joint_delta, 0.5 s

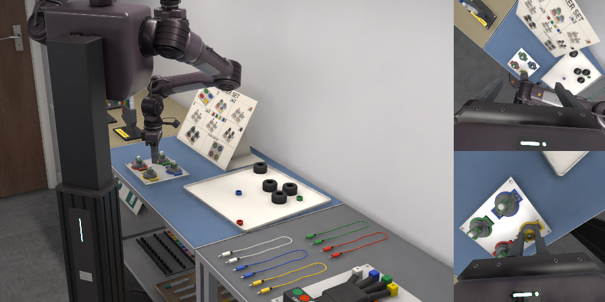R joints 56 22 -100 103 -74 -36 61, 290 -36 86, 0 0 -100, -95 -30 0, 22. L joints 153 -5 -130 95 -36 58 -164, 440 -48 501, 0 0 -100, 0 -100 0, 110. Torso joints 856. Base. Camera -1547 -992 971, 87 32 -38, 34 -94 0

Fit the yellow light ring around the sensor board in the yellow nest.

R495453488466504500469479 L499500500500500499500500 B500500500
